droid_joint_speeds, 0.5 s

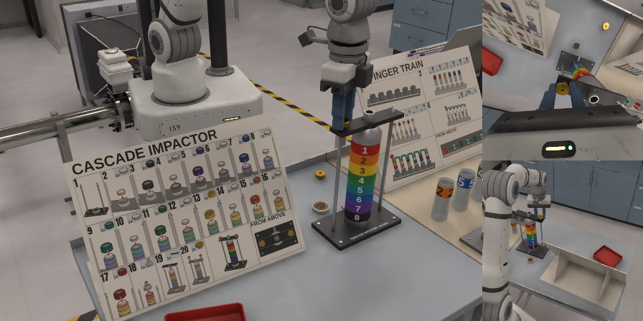R joints -24 28 94 0 58 167, 568 225 283, 1 0 -100, -60 80 0, 27. Torso joints 542. Base. Camera 1304 -193 683, -83 24 -51, 30 95 -3

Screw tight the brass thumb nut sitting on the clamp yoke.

[0.00, 0.00, 0.00, 0.00, 0.00, -0.25, 0.62, 0.000, 0.000, 0.000, 0.000]
